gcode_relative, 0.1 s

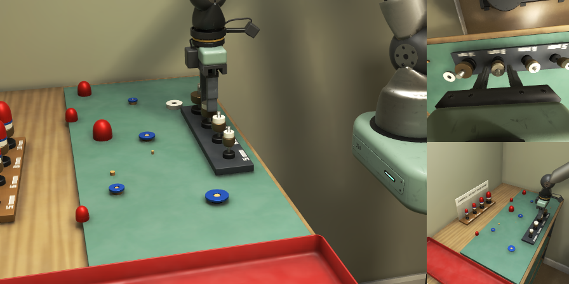R 441 -102 942, 0 0 -100, 0 100 0, 41. Camera 738 1160 1435, -22 -89 -41, -97 24 -1

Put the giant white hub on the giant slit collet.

G91 G1 X0.0 Y-0.1 Z14.0
